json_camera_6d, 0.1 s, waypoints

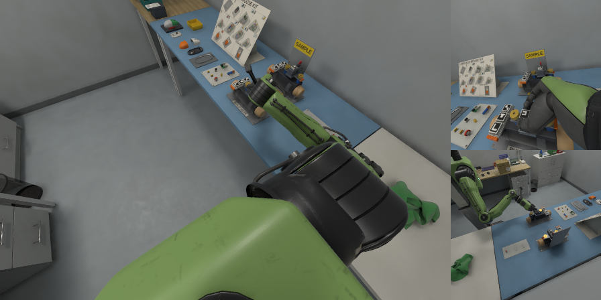R 124 -293 670, -39 -25 89, 84 -49 23, 15, tips 17 26 124, 16 68 125, 7 44 66, -10 42 59. Base. Camera 614, 0 -48 -88
{"arm": {"position": [0.124, -0.293, 0.670], "rotation": [-0.379, -0.837, -0.395, 0.841, -0.489, 0.230], "gripper": 0.015, "thumb": [0.017, 0.026, 0.124], "index": [0.016, 0.068, 0.125], "middle": [0.007, 0.044, 0.066], "ring": [-0.010, 0.042, 0.059]}, "base": [0.000, 0.000, 0.000]}

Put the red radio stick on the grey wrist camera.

{"arm": {"position": [0.138, -0.326, 0.629], "rotation": [-0.439, -0.799, -0.412, 0.839, -0.528, 0.129], "gripper": 0.011, "thumb": [0.015, 0.028, 0.124], "index": [0.015, 0.066, 0.125], "middle": [0.007, 0.044, 0.075], "ring": [-0.010, 0.040, 0.066]}, "base": [0.000, 0.000, 0.000]}
